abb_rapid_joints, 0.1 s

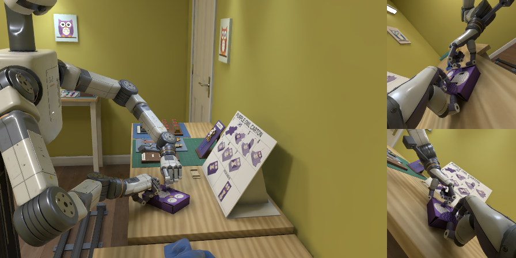R joints 32 46 -88 121 -45 -54 94, 440 -58 33, 54 25 -80, 73 33 60, 9, tips 18 30 106, 17 65 108, 6 44 74, -10 40 66, -22 39 60. L joints 68 36 -107 83 -13 31 70, 494 7 24, 1 -49 -87, -1 87 -49, 16, tips 17 -25 107, 17 -69 108, 6 -44 75, -10 -40 66, -21 -39 59. Torso joints 723. Base. Camera 388 -1114 593, 17 94 -28, 99 -16 3
T_ROB_R: MoveAbsJ [31.8,46.5,-88.5,120.7,-45.2,-54.1,94.5], vmax, fine, tool0;
T_ROB_R: g_MoveTo 9.2;
T_ROB_R: Set_thumb [17.7,30.0,106.1];
T_ROB_R: Set_index [17.5,64.9,107.8];
T_ROB_R: Set_middle [6.1,43.6,74.5];
T_ROB_R: Set_ring [-10.0,40.2,66.4];
T_ROB_R: Set_little [-21.6,38.9,60.0];
T_ROB_L: MoveAbsJ [67.8,35.5,-106.5,83.5,-12.8,30.6,70.0], vmax, fine, tool0;
T_ROB_L: g_MoveTo 16.1;
T_ROB_L: Set_thumb [16.6,-25.0,106.7];
T_ROB_L: Set_index [17.1,-68.5,107.6];
T_ROB_L: Set_middle [6.0,-43.7,74.6];
T_ROB_L: Set_ring [-9.7,-40.5,66.2];
T_ROB_L: Set_little [-20.9,-39.1,59.3];
Set_torso [723.3];
Set_base [0.0,0.0,0.0];

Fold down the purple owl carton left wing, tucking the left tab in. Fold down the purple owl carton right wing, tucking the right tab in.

T_ROB_R: MoveAbsJ [31.9,46.2,-88.4,120.5,-44.9,-54.1,94.3], vmax, fine, tool0;
T_ROB_R: g_MoveTo 10.0;
T_ROB_R: Set_thumb [17.7,29.0,106.0];
T_ROB_R: Set_index [16.7,64.6,107.8];
T_ROB_R: Set_middle [6.0,43.7,74.0];
T_ROB_R: Set_ring [-10.2,40.9,66.1];
T_ROB_R: Set_little [-21.5,38.7,59.3];
T_ROB_L: MoveAbsJ [67.5,35.3,-106.4,83.3,-12.8,30.5,69.8], vmax, fine, tool0;
T_ROB_L: g_MoveTo 16.0;
T_ROB_L: Set_thumb [17.0,-25.4,106.8];
T_ROB_L: Set_index [17.1,-68.1,107.6];
T_ROB_L: Set_middle [5.9,-43.7,74.7];
T_ROB_L: Set_ring [-9.8,-40.6,65.5];
T_ROB_L: Set_little [-21.4,-39.4,58.8];
Set_base [0.0,-0.1,0.0];
